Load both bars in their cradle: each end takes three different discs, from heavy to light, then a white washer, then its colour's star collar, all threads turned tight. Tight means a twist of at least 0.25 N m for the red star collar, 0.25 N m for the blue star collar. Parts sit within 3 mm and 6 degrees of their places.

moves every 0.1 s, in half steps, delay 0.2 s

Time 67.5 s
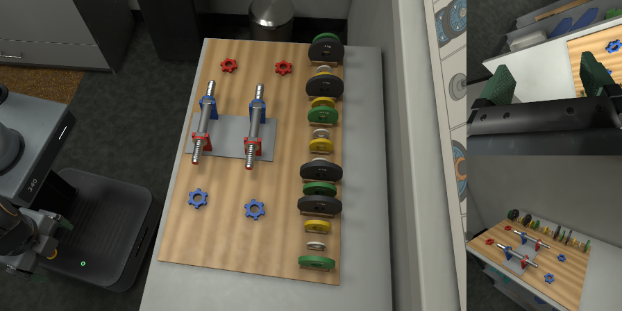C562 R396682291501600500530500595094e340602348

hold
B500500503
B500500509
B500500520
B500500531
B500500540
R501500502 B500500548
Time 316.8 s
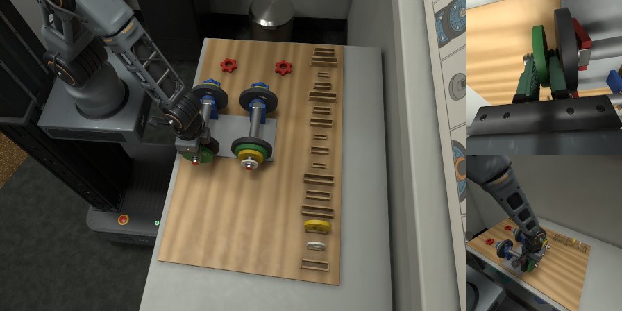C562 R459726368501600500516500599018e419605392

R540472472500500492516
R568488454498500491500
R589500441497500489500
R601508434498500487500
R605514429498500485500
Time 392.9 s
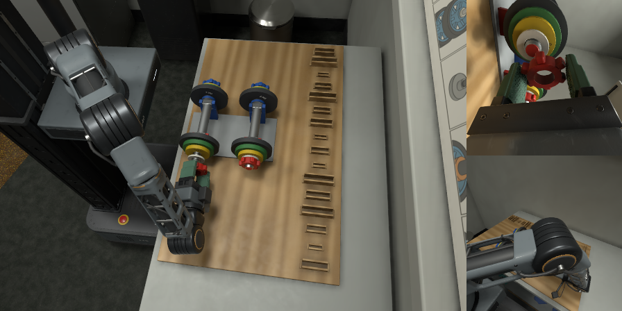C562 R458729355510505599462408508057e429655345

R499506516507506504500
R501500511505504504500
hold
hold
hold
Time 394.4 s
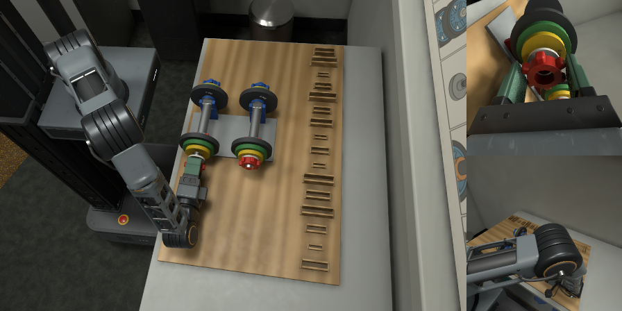C562 R457733361515500599522402497057e429657345

R499500502516500607500
R499500502516500607500
R499500502516498607500
R499500502516498607500
R499500502516500607500
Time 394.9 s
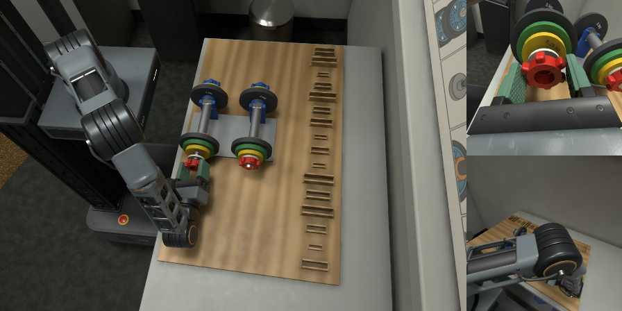C562 R457733361515500599592463486057e429657345

R499500502516500607500
R499500502516498607500
R499500502516500607500
R499500502516500607500
R499500502516500607500
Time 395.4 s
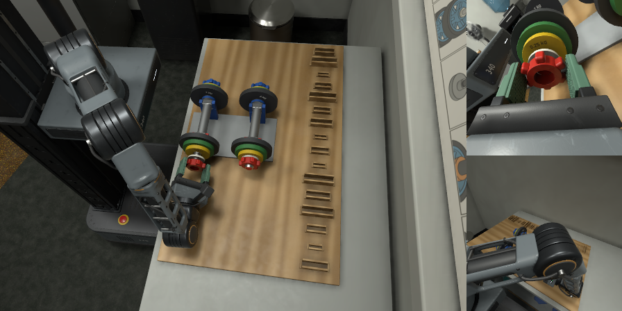C562 R457733361515500599582556487057e429657345

R499500502516500607500
R500500500516500601500
R499500496510500564500
R498500491505500525500
hold
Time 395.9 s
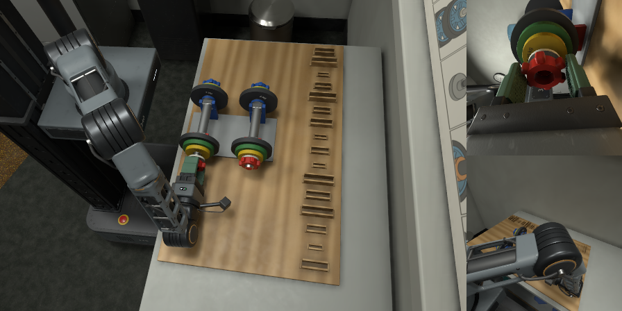C562 R457733361515501599511599498057e429657345

hold
R501500498500500500500
hold
hold
hold
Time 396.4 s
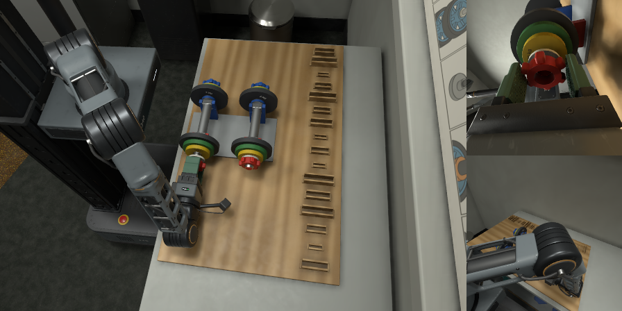C562 R457733361515501599499600500057e429657345

R500500500500500500500
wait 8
R500500500500500500510
hold
hold
hold
hold
hold
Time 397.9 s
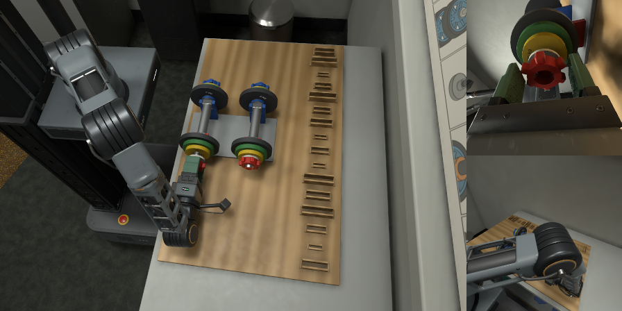C562 R457733361515501599499600500067e429657345

R501500498498500479500
R500500494492500437500
R498500493487500404500
R499500498486500393500
R500500500484500393500
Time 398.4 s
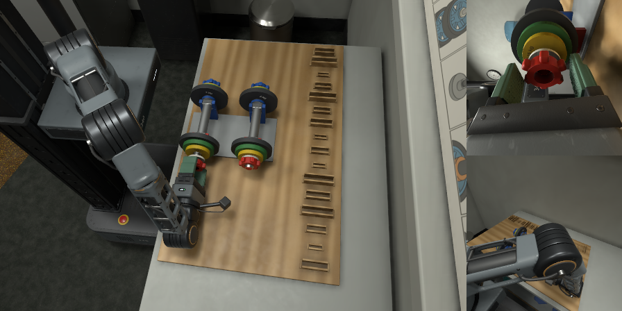C562 R457733361515500599528596495067e429657345

R499500502484500393500
R499500502485500391500
R499500502485500391500
R502500501485500391500
R500500500484500393500
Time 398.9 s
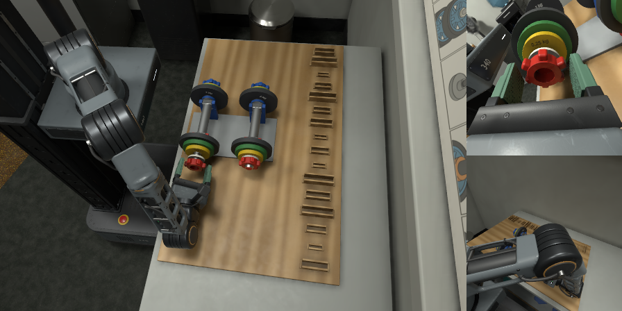C562 R457733361515500599594530486067e429657345

R499500502484500393500
R499500502484500393500
R501500502486500393500
R502500501485500391500
R500500500484500393500
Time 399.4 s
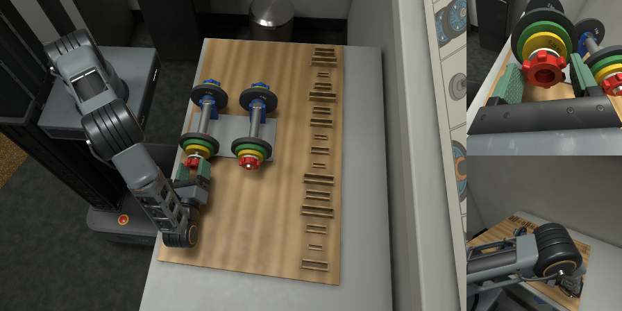C562 R457733361515500599583446488067e429657345

R499500502484500393500
R499500502487500411500
R500500500494500452500
hold
R500500500
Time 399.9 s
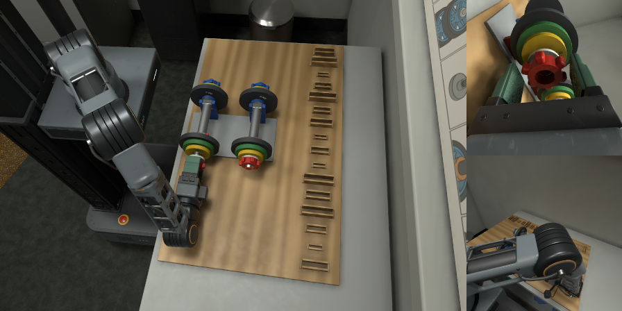C562 R457733361515500599501400500067e429657345

R500500500499500502460
R500500500500500500460
R500500500500500500460
hold
R500500500500500500460
R502500501500500500490
R502500501502500520490
